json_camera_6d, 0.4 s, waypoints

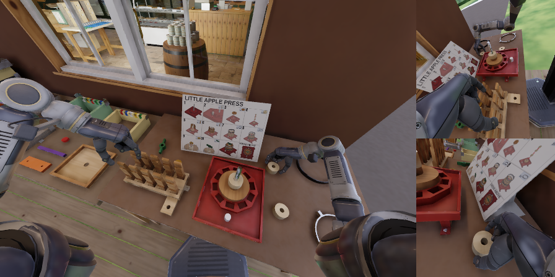R 324 137 683, -28 80 53, -68 -56 47, 40, tips 15 8 124, 15 84 125, 6 43 74, -10 40 66, -21 39 60. L -257 62 429, 6 81 58, -96 21 -19, 42, tips 15 -8 124, 15 -86 126, 6 -43 74, -10 -40 66, -22 -39 60. Base. Camera 641, 0 -65 -76
{"right": {"position": [0.324, 0.137, 0.683], "rotation": [-0.674, 0.231, -0.702, -0.683, -0.557, 0.472], "gripper": 0.040, "thumb": [0.015, 0.008, 0.124], "index": [0.015, 0.084, 0.125], "middle": [0.006, 0.043, 0.074], "ring": [-0.010, 0.040, 0.066], "little": [-0.021, 0.039, 0.060]}, "left": {"position": [-0.257, 0.062, 0.429], "rotation": [0.277, 0.546, -0.791, -0.959, 0.212, -0.190], "gripper": 0.042, "thumb": [0.015, -0.008, 0.124], "index": [0.015, -0.086, 0.126], "middle": [0.006, -0.043, 0.074], "ring": [-0.010, -0.040, 0.066], "little": [-0.022, -0.039, 0.060]}, "base": [0.000, 0.000, 0.000]}

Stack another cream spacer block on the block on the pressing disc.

{"right": {"position": [0.323, 0.144, 0.690], "rotation": [-0.674, 0.231, -0.702, -0.683, -0.557, 0.473], "gripper": 0.030, "thumb": [0.015, 0.015, 0.124], "index": [0.015, 0.075, 0.125], "middle": [0.006, 0.043, 0.074], "ring": [-0.010, 0.040, 0.066], "little": [-0.021, 0.039, 0.060]}, "left": {"position": [-0.257, 0.062, 0.429], "rotation": [0.277, 0.546, -0.791, -0.959, 0.212, -0.190], "gripper": 0.042, "thumb": [0.015, -0.008, 0.124], "index": [0.015, -0.086, 0.126], "middle": [0.006, -0.043, 0.073], "ring": [-0.010, -0.040, 0.066], "little": [-0.021, -0.039, 0.060]}, "base": [0.000, 0.000, 0.000]}
